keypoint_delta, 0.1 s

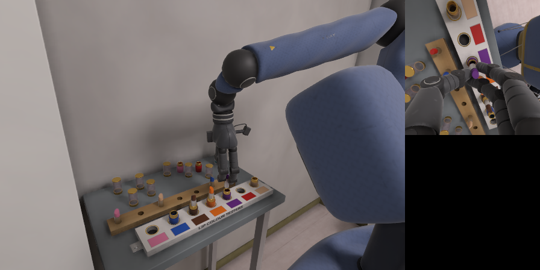R 79 374 598, 8 100 -5, 20 -7 -98, 0, tips 0 -12 176, 15 16 179, -15 -1 174. Base. Camera 469, 1 37 93, 100 -2 0

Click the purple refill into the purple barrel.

R502502503498500496498500496t500517492i500476490m500495497 B500500500
